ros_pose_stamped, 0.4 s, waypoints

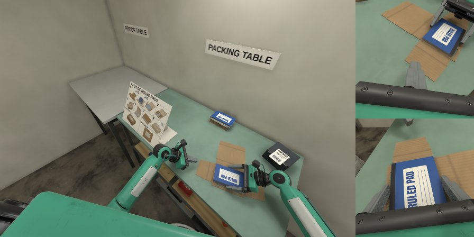R 450 -195 919, 13 80 -58, 99 -17 -2, 104. L 488 -6 948, 27 -77 -57, -94 -34 0, 0. Base. Camera 135 16 1592, 71 15 -69, 21 -98 0
right_pose: {position: {x: 0.4497, y: -0.1950, z: 0.9189}, orientation: {x: -0.682, y: -0.570, z: -0.345, w: 0.302}}
right_gripper: {position: 0.1042}
left_pose: {position: {x: 0.4883, y: -0.0059, z: 0.9485}, orientation: {x: 0.725, y: -0.512, z: 0.377, w: 0.266}}
left_gripper: {position: 0.0000}
base: {forward: 0.0000, left: 0.0000, turn_left: 0.000}

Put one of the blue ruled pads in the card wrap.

right_pose: {position: {x: 0.4494, y: -0.1953, z: 0.9183}, orientation: {x: -0.683, y: -0.569, z: -0.345, w: 0.302}}
right_gripper: {position: 0.1100}
left_pose: {position: {x: 0.4880, y: -0.0061, z: 0.9485}, orientation: {x: 0.725, y: -0.512, z: 0.377, w: 0.266}}
